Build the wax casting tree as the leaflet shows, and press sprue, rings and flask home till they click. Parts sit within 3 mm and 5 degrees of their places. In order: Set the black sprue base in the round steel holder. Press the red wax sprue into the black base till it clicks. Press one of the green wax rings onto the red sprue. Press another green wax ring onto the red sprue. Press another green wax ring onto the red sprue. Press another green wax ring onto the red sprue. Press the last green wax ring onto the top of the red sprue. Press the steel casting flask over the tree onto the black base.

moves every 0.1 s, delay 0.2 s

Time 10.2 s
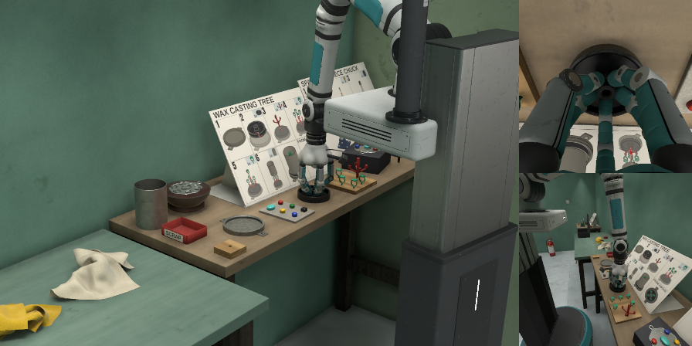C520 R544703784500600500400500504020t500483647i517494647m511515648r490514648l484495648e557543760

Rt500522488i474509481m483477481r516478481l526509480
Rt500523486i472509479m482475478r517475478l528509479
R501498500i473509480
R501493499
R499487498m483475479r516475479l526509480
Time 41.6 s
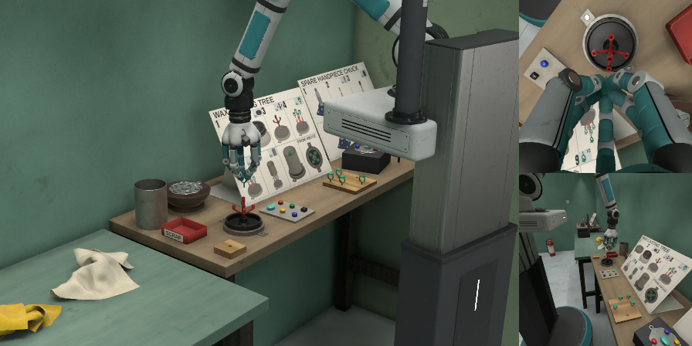C520 R489673731507600495428509569007t500486646i513497646m505509644r494509644l488497646e533522715

R498510498
R501505500500500501500
R502502500
Rm486472475r515472475l539508464
hold
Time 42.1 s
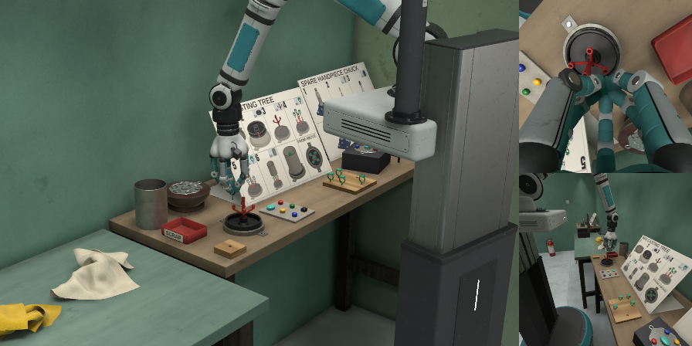C520 R484680727506600495423508563007t500486646i513496646m505509644r494509644l488497646e527528713

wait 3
R503499500
Rm487473476r514472476
hold
hold
R501501500500499500500
R501503500500498500500
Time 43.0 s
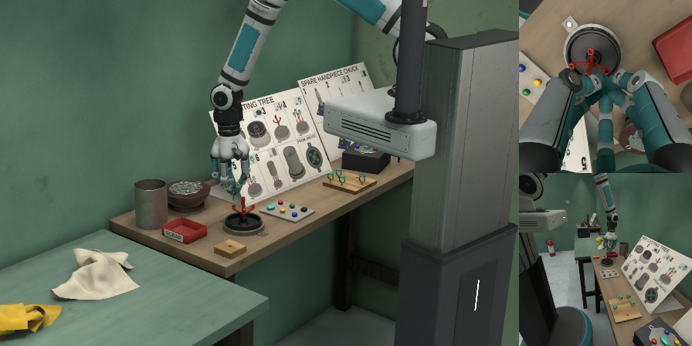C520 R484680727506600495423508563007t500486646i513496646m506509644r494509645l488497646e527528713

R501505500
R501506500500499500500t500530475i461507464m488473477r513472476
R502506500
R502505500
R501503500500500501500
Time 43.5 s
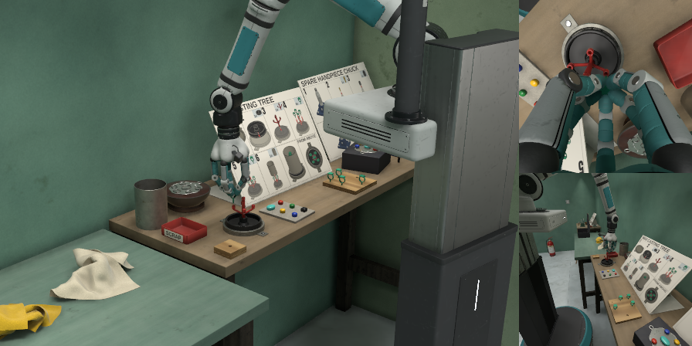C520 R484683727507600495422508561008t500486646i513496645m506509644r494509645l488497646e526531714

R501501500
Rm489473477r513473477
R501500500
hold
hold
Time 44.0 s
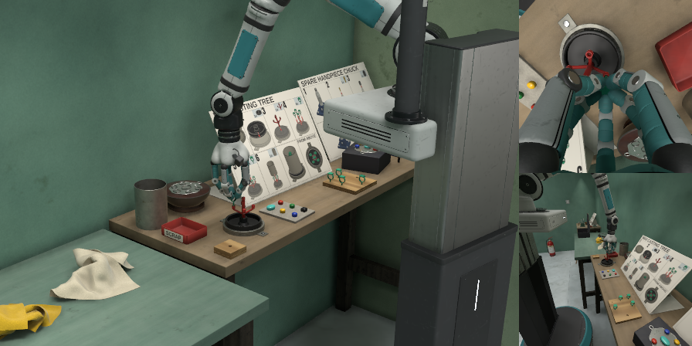C520 R484685727506600495421508561008t500486645i513496646m506509644r494509645l488497646e525532714

R501501500i461506465m489473478r512473478l539508463
R502504500
R502505500
R502507500
R502509500
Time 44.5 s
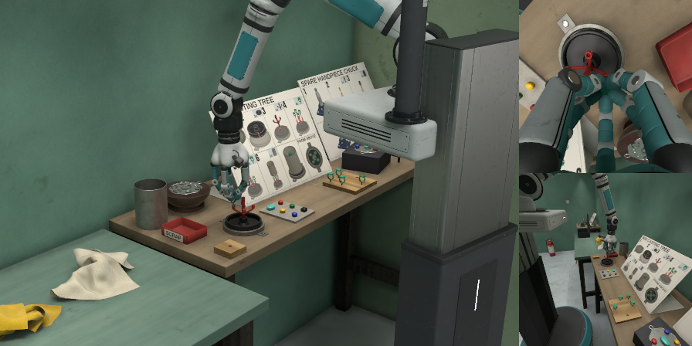C520 R484685727506600495421508561008t500486645i513496646m506509644r494509645l488497646e525532714

R502511499t500531475m490474479r511473478l539507463
Rt500528479i463512466m480471468r521471468l537512465
hold
hold
R502506500
